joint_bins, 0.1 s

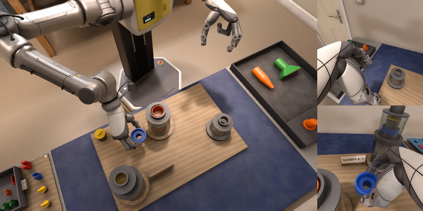R joints -37 112 29 115 -113 44 -82, 532 -458 912, 30 30 -90, 71 -70 0, 51, tips 13 16 134, 26 84 135, 7 83 135, -11 45 61. L joints 111 41 -72 128 72 -96 152, 539 -79 1115, 26 -43 -87, -86 -51 0, 71, tips 11 -7 134, 25 -95 136, 7 -95 135, -11 -43 71. Torso joints 590. Camera 787 -549 1626, -36 29 -88, 67 74 -3

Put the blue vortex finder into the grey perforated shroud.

137 127 134 129 134 146 129 88 128 128 128 128 128 128 128 128 128 128 128 128 128 128 128 128 128 128 128 176 128 128 128 128 128 128 128 128 128 128 128 128 128
